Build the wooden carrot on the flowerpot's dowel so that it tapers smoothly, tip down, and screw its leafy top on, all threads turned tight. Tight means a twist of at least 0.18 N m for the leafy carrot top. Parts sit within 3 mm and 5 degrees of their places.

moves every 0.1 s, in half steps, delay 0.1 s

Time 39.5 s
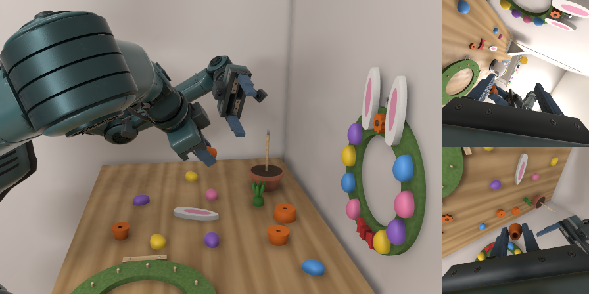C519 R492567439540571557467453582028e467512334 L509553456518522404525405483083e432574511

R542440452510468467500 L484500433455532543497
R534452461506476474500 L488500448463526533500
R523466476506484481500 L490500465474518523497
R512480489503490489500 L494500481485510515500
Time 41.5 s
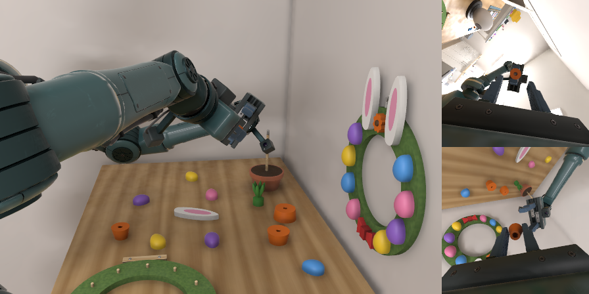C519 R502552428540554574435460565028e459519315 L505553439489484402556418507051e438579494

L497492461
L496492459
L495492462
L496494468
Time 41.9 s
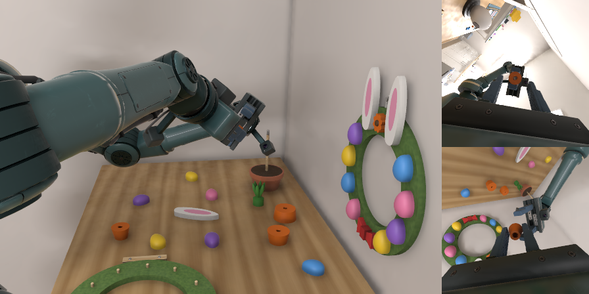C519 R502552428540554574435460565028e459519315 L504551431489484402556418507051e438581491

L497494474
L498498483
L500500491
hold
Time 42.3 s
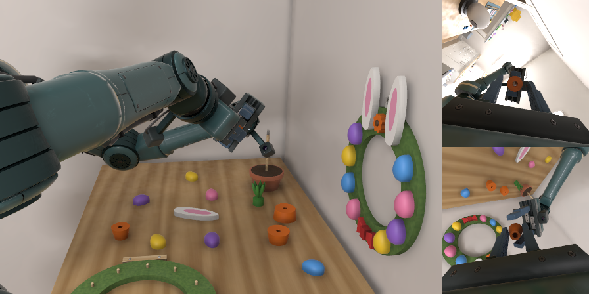C519 R502552428540554574435460565028e459519315 L503550426489484402556418507051e438582488

hold
L500498500501500502495
hold
L500500500500500500495
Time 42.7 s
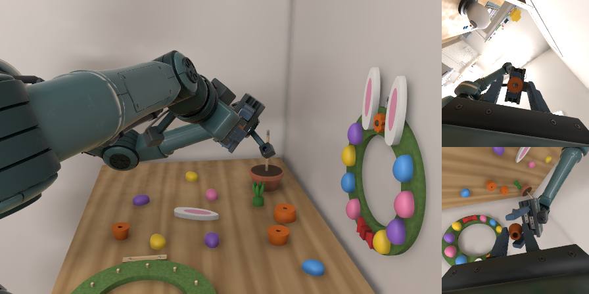C519 R502552428540554574435460565028e459519315 L503550425489484402557418507046e438582488

hold
L500500500500500500495
hold
L500500500500500500495
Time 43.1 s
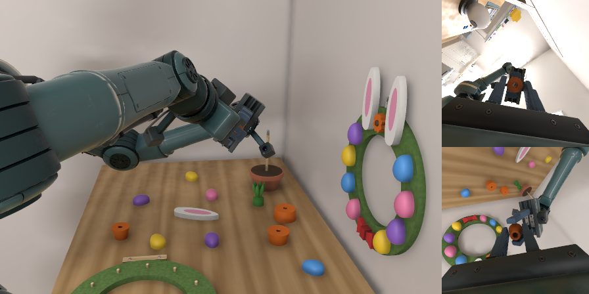C519 R502552428540554574435460565028e459519315 L503550425489484402557418507036e438581488

hold
L500500500498500501495
hold
hold
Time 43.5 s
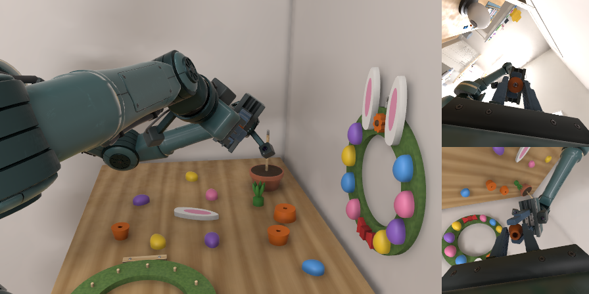C519 R503552428540554574435460565028e459519315 L503550425489484402557418507029e438582488

L500500500500500500495
hold
hold
R500500500500500500523
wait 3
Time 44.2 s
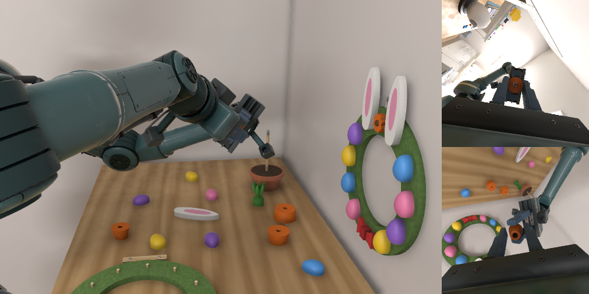C519 R502552428540554574435460565044e459519315 L503550425489484402557418507029e438582488

hold
hold
L502502504
L508506514
R499498498 L515512528505498497500
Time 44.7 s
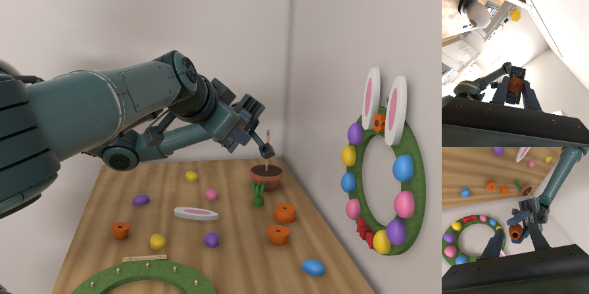C519 R502552428540554574435460565051e459519315 L503551425489484402557418507029e438582488

R498498496 L521522548515496494500
R498496496 L521528564530496488500e508452544
R497496495 L517530573546494484500
R494494494 L513528575556490481500
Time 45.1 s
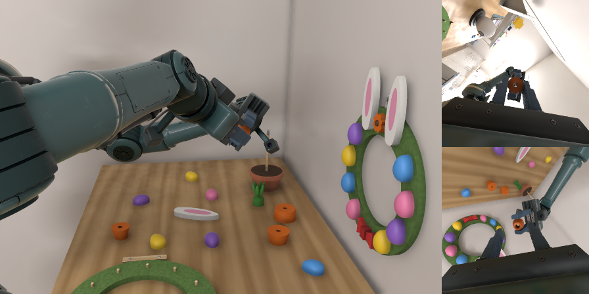C519 R502551427540554574435460565051e458519314 L507555435491495401553415499029e440576493

R493494490 L511528578558490480500
R494492489 L511526580558490480500
R495492487 L513526584559490479500
R493490488 L513526586559490479500
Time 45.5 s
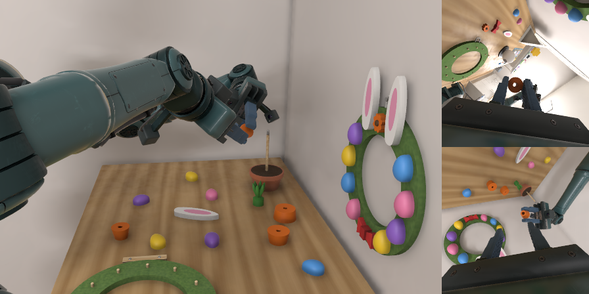C519 R501550425540554574435460565051e457520313 L510561452500537407542416467029e439565504

R493490488 L514526593558492480500
R493492488 L515526599559492479500
R493492488 L516524605559490479500
R493490488 L516524610559490479500e476468540
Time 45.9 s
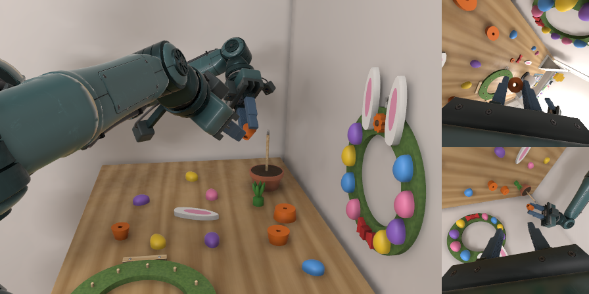C519 R500548423540554574435460565051e455521310 L513566472514572432534432435029e437556513

R493490488 L517524616558490480500
R494492489 L517522620558490480500
R495494491 L518522626559490479500
R496496493 L518520626558490480500
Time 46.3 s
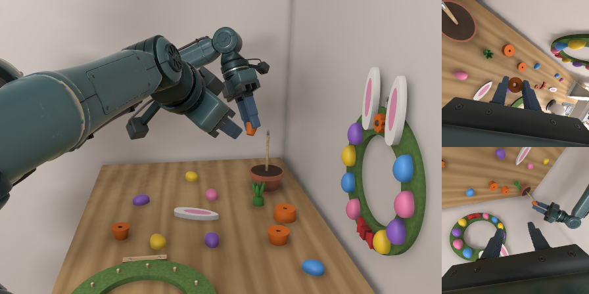C519 R498546420540554574435460565051e453521308 L517572500532591474531464412029e430550522

R497496495 L516516623555490479500
R498498496 L515512608550492482500
R499498498 L510510577536494487500
R499498498 L506506545521496493500
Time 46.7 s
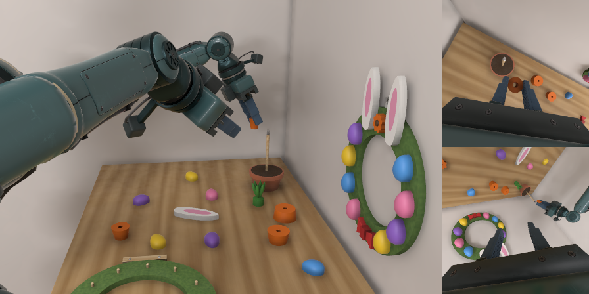C519 R498545419540554574435460565051e452522307 L521575524545589512534495406029e425551527

L503502519
L500500504502500499500
hold
hold
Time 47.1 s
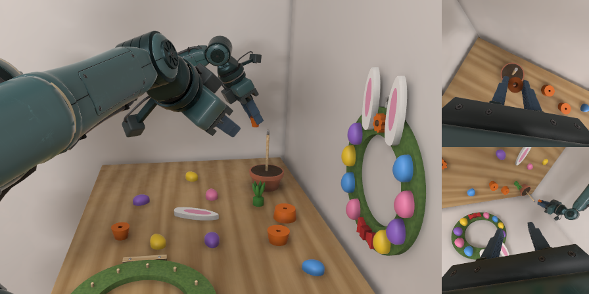C519 R497545419540554574435460565051e452522307 L521575528547587518535501406029e425551528

L505500502
L514500504
L524500507499500498500
L533502510
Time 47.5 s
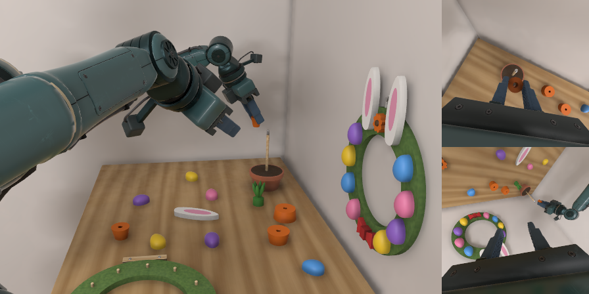C519 R497545419540554574435460565051e452522307 L522575529547587518535500406029e426550527

L534504513
L533508511499500498500
L520512507
L508516502
